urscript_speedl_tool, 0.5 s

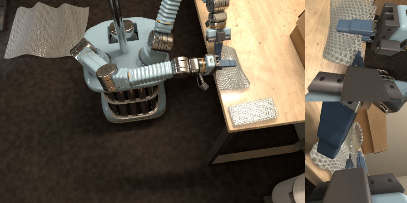R 294 1026 616, 98 15 13, 16 -98 -11, 9. L 247 1047 668, 9 74 -66, -99 0 -13, 0. Camera 1930, -3 91 40, 100 4 0

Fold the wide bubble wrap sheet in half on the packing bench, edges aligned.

speedl(in_tool([-0.001, -0.009, 0.008, 0.01, 0.01, -0.03]), a=5) # right
rq_move(240) # right
speedl(in_tool([0.000, 0.004, -0.002, 0.00, 0.00, 0.00]), a=5) # left
rq_move(255) # left
